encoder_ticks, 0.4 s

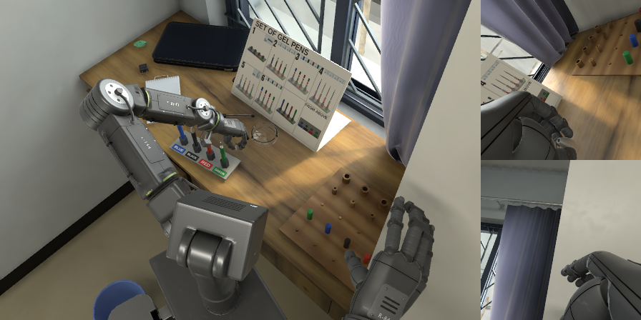R joints 54 143 14 123 -6 22 -153, 236 -120 1640, 53 74 -42, 65 -3 76, 81, tips 13 -10 103, 18 89 104, 3 90 105, -11 90 102, -24 88 86. L joints 23 121 -66 115 -21 16 111, 326 495 1052, 0 -1 -100, -96 28 0, 9, tips 12 -28 104, 20 -49 105, 5 -49 105, -8 -34 54, -18 -33 49. Torso joints 842. Base. Camera 5 -276 2165, 22 53 -82, 87 -49 -8
2667,3676,2209,3449,1980,2293,304,81,13,-10,103,18,89,104,3,90,105,-11,90,102,-24,88,86,2311,3422,1296,3355,1809,2230,3307,9,12,-28,104,20,-49,105,5,-49,105,-8,-34,54,-18,-33,49,842,0,0,2048

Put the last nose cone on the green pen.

2667,3676,2209,3449,1980,2292,305,81,13,-10,103,18,89,104,3,90,105,-11,90,102,-24,88,86,2328,3487,1239,3294,1947,2259,3262,6,12,-29,104,20,-48,105,5,-49,105,-8,-34,54,-18,-33,50,842,0,0,2048
